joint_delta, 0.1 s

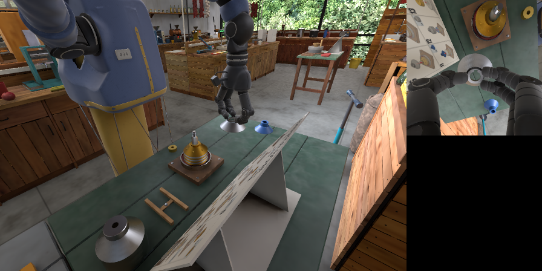R joints 117 23 -115 108 -70 19 19, 719 -48 176, 0 0 -100, -90 44 0, 24, tips 0 -23 158, 15 23 159, -15 23 160. Torso joints 627. Base. Camera 977 -547 452, -53 67 -52, 80 60 -3

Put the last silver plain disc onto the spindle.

R513535506544486500687486t500505498i500496499m500496498 B500500500
